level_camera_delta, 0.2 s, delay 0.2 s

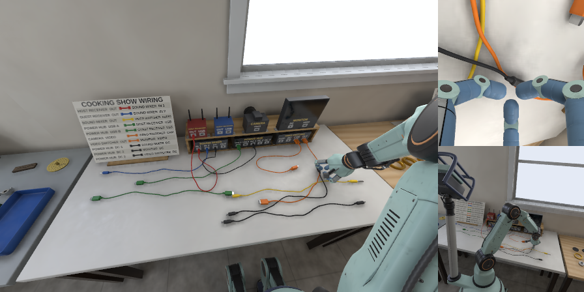R 491 569 406, 0 92 40, -1 -40 92, 14, tips 0 -15 132, 13 7 133, -13 8 133. Base. Head -8 45. Camera 596, 0 71 71, 100 0 0

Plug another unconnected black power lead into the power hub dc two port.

R501501500500500500495t500508504i500500500m500500500 B500500500 E500500
